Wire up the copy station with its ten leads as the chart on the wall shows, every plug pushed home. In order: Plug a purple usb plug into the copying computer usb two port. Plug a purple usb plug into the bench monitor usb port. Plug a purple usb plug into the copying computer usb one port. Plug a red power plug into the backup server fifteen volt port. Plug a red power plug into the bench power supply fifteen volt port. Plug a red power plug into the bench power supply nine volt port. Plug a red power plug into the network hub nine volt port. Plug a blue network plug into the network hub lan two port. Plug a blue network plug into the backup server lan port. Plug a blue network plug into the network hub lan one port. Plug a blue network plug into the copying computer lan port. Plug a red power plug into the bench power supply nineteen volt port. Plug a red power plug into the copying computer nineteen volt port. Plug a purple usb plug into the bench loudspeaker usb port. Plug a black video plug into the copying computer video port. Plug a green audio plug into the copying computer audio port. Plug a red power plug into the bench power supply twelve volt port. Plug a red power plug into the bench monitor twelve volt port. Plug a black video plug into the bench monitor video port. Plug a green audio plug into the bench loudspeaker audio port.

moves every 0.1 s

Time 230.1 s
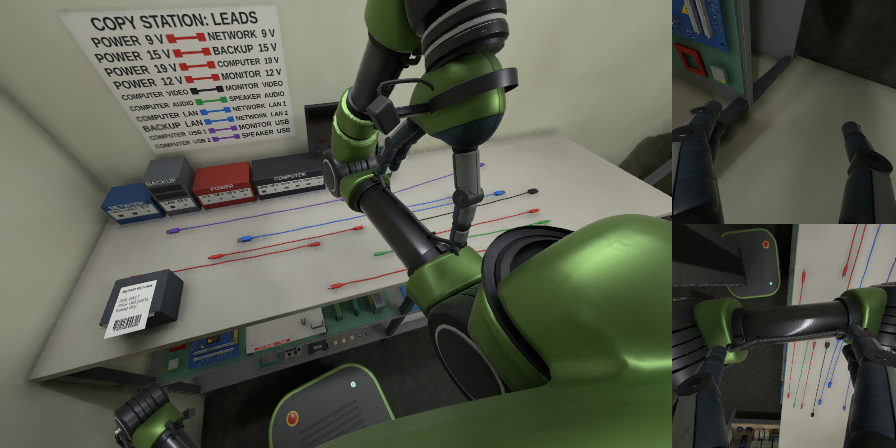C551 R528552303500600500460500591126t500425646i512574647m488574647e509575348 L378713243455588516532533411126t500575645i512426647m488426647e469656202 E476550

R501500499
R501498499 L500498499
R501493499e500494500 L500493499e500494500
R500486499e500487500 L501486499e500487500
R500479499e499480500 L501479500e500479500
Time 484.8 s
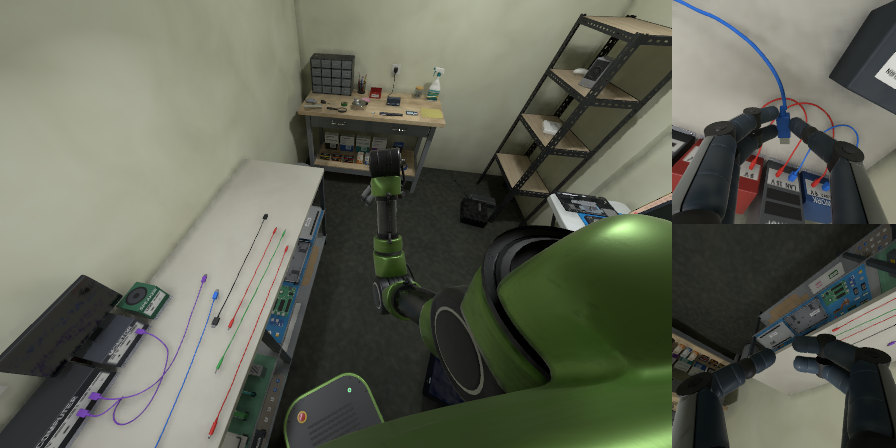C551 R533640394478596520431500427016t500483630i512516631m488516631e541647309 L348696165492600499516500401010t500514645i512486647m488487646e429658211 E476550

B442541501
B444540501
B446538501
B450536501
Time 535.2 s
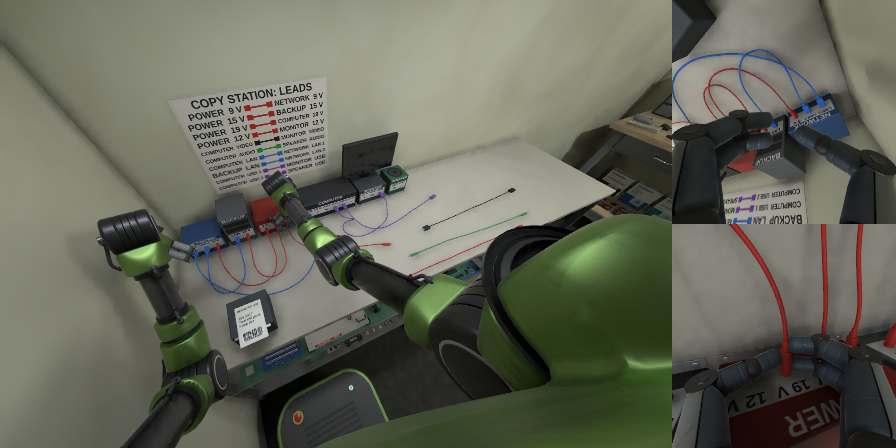C551 R451681394470595490416469455005t500490627i512512631m488512631e504625321 L390640336508595529404500527021t500520629i512481631m488482630e427648259 E476550

R501499500t500506497i500494496m500493496 L523510505497512502500
Rt500498500i500500498m500499498 L537517508495520504500
R501499499t500494502i500504500m500503500 L546521509493526505500
Rt500493502i500504500m500503499 L553525509493530507500
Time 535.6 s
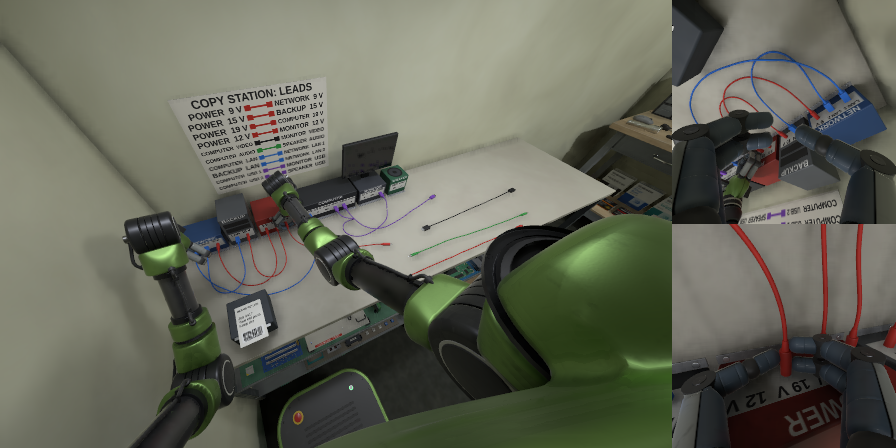C551 R451681394470595491416469455010t500487628i512514630m488514631e504625321 L401646339509597521412498547021t500520629i512481631m488482630e431649258 E476550

R501497498t500493502i500504500m500503499 L558527508492533507500
R501491498t500497501i500502500m500502500 L560528506493534508500
R501482497501500501500m500501500 L561528503494534508500
R502470493503500502500t500501500 L560527501495534508500
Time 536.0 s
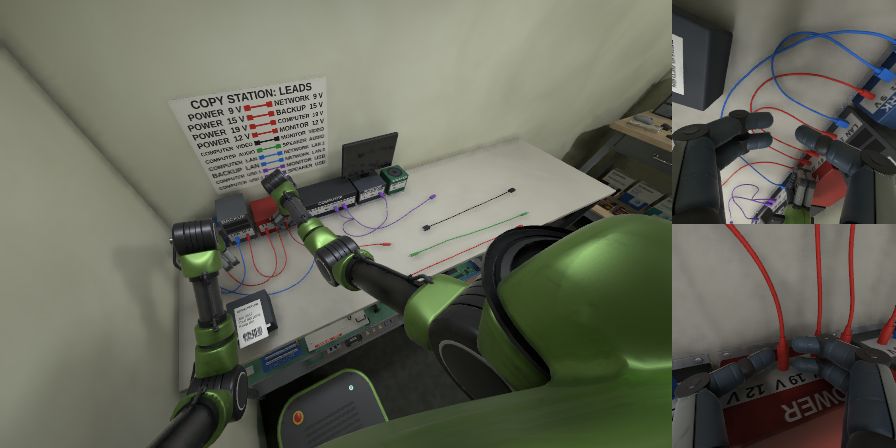C551 R451678394469595491416469455017t500482630i512516631m488516630e504625321 L420655340506599510436496577021t500520629i512481631m488482630e439652254 E476550

R505460487506500504500i500499500 L558526499495533507500
R510453480509499507500 L552523498496530506500
R518451475512499509500 L545520497497526506500
R535453481513497508500 L534516497498520504500
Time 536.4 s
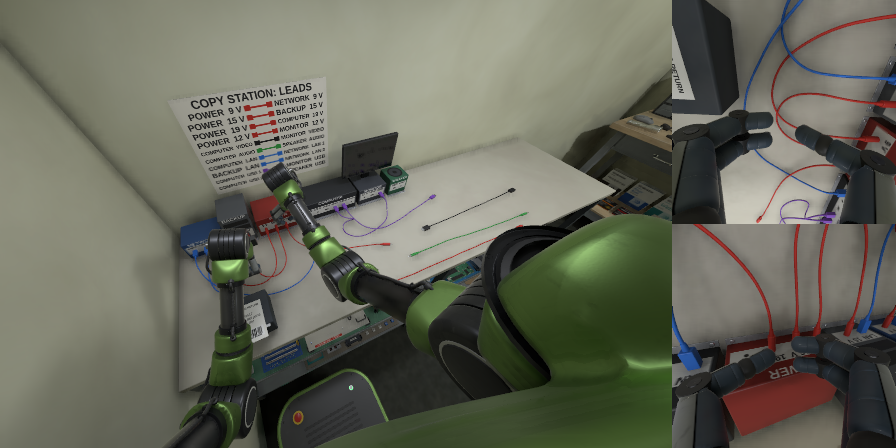C551 R454664388462593501419468451016t500483630i512515631m488516630e508633315 L436663340501600504465496593021t500520629i512481631m488482630e444654249 E476550

R553458490512495506500 L525511497499515503500
R567464502511493503500 L514506498
R573471509510492500500
R576475511509492497500 L503501499
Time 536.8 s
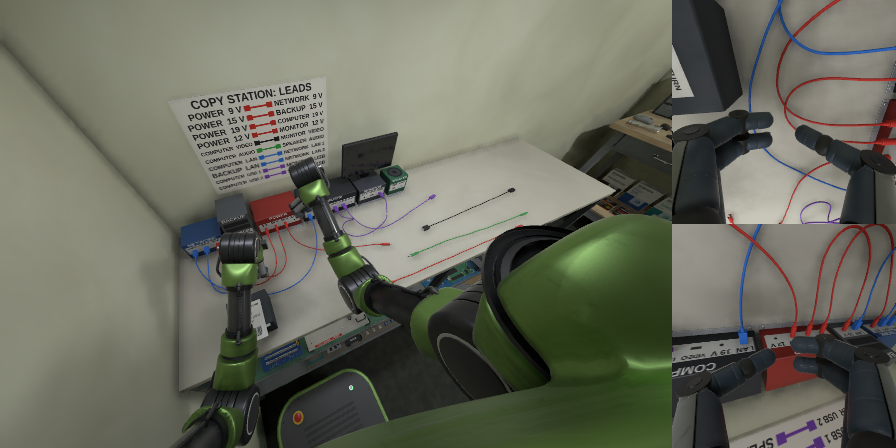C551 R474652389459591510424472441016t500483630i512515631m488516630e518642310 L441665340499600504474496597021t500520629i512481631m488482630e446655247 E476550

R577478511508493495500
R577480509508493493500
R578482508507494492500
R578483506507494491500
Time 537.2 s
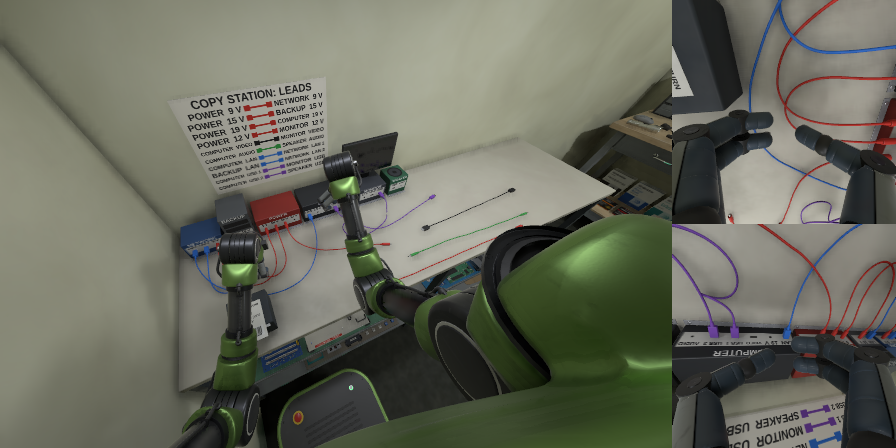C551 R499646393464592515427482434016t500483630i512515631m488516630e528645309 L441665340499600504474496597021t500520629i512481631m488482630e446655247 E476550

R577484504507494490500
R573485501506495490500
R567486499505495490500
R556489498504497491500
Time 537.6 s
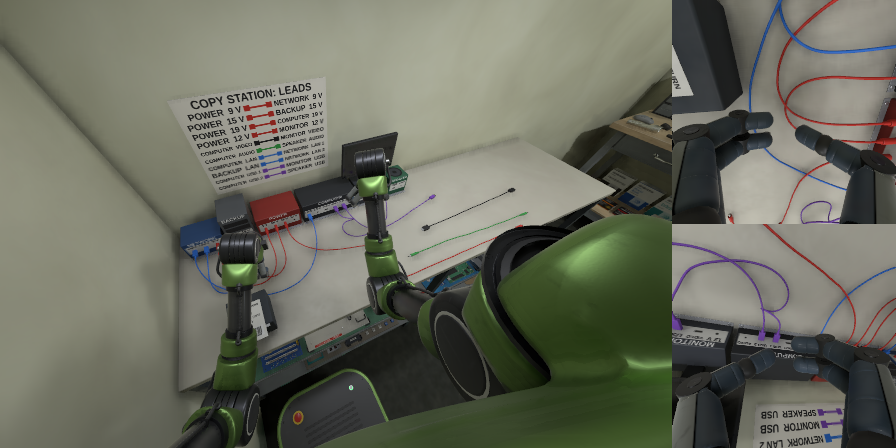C551 R523641394473594519430494429016t500483630i512515631m488516630e536647309 L441665340499600504474496597021t500520629i512481631m488482630e445655247 E476550

R544492497503497492500
R528494498
hold
hold
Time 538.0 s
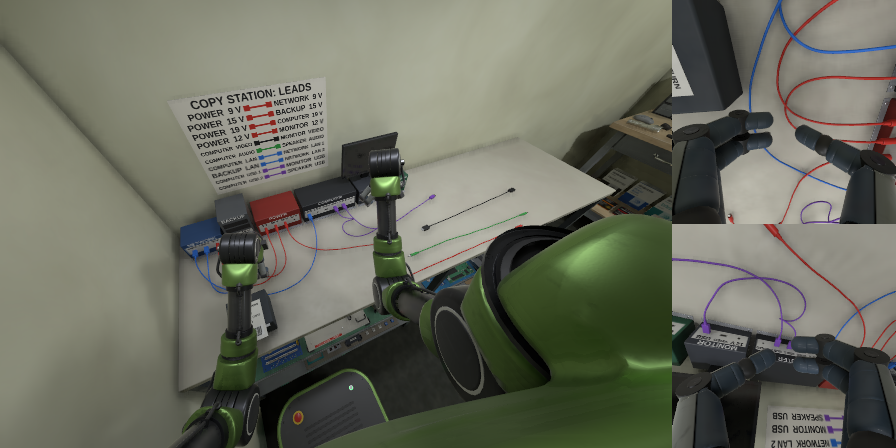C551 R532640393478595520431499427016t500483630i512515631m488516630e540647309 L441665340499600504474496597021t500520629i512481631m488482630e445655247 E476550

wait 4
R499499498 L499499498
R498499498
hold
L499500499
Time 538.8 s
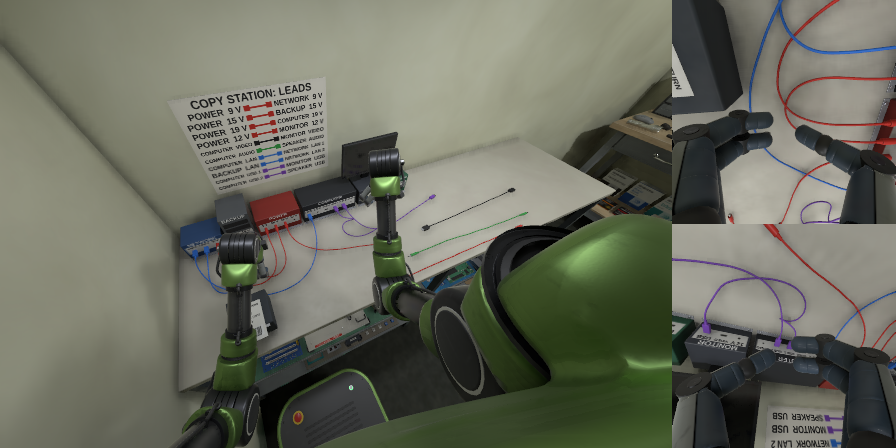C551 R532640393478595520431500427016t500483630i512515631m488516630e540647309 L441665340499600504474496597021t500520629i512481631m488482630e445655247 E476550

hold
hold
B500498500
B499491500
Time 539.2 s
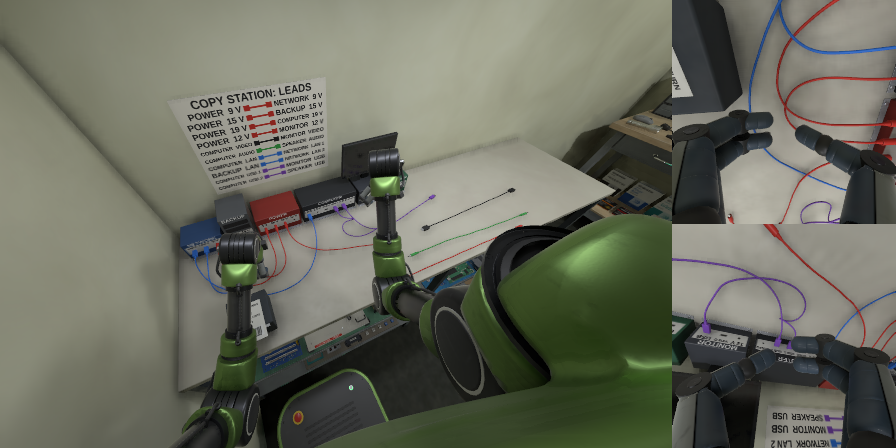C551 R532640393478595520431500427016t500483630i512515631m488516630e540647309 L441665340499600504474496597021t500520629i512481631m488482630e446655247 E476550

B498480500
B497469500
R505500501500500500500 B496460500
B495452500
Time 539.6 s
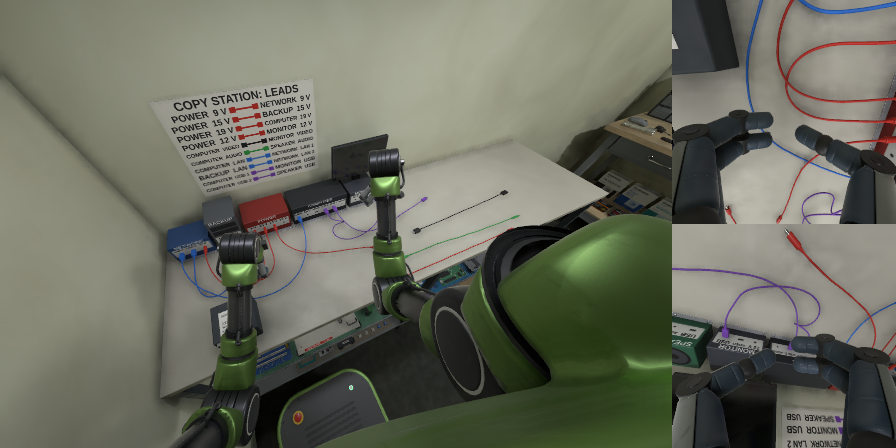C551 R532640393479596520431500427016t500483630i512515631m488516630e538647308 L441665340499600504474496597021t500520629i512481631m488482630e444655246 E476550

B494445500
B493440500
B493436500
B493434500
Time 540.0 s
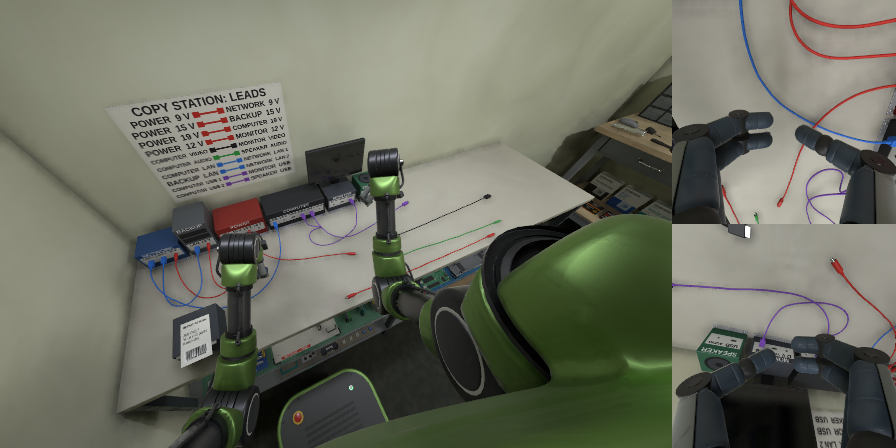C551 R532640393479596520431500427016t500483630i512515631m488516630e540647309 L441665340499600504474496597021t500520629i512481631m488482630e446655247 E476550

R501500499 B493434499
B493437499
B494440500
B494445500
